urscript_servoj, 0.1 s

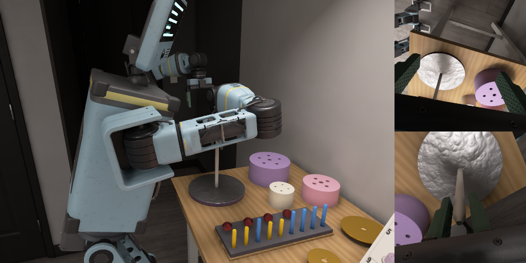R joints 117 13 -89 109 99 -91 -149, 365 9 1064, 0 0 -100, -90 44 0, 24. L joints 133 63 -92 112 115 -98 -37, 407 289 1175, 1 -16 -99, 100 0 1, 110. Torso joints 473. Base. Camera -67 -913 1478, 33 88 -33, 93 -36 -1
servoj([2.0340, 0.2316, -1.5455, 1.8974, 1.7319, -1.5798, -2.5936]) # right
rq_move(199) # right
servoj([2.3287, 1.0962, -1.5989, 1.9466, 2.0047, -1.7053, -0.6543]) # left
rq_move(0) # left
set_torso([0.473])
set_base([0.000, 0.000, 0.0000])

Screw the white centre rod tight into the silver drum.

servoj([2.0263, 0.2315, -1.5389, 1.8968, 1.7272, -1.5862, -2.6793]) # right
set_base([0.000, 0.000, -0.0001])
